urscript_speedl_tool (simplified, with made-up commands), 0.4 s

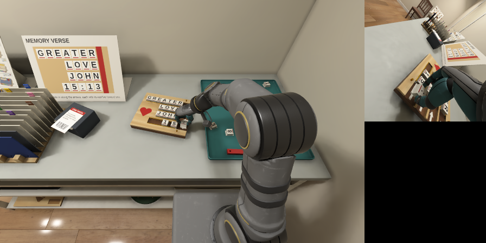R 6 570 430, 2 100 8, -97 0 24, 12, tips 13 21 104, 14 55 105, 6 37 53. Base. Head 0 53. Camera 634, 0 79 61, 100 0 0

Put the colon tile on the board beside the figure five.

speedl(in_tool([0.003, -0.001, 0.044, 0.00, 0.00, 0.00]), a=5)
rq_move(255)
set_thumb([0.000, 0.000, 0.000])
set_index([0.000, 0.000, 0.000])
set_middle([0.000, 0.000, 0.000])
set_base([0.000, 0.000, 0.000])
set_head([0.00, 0.00])
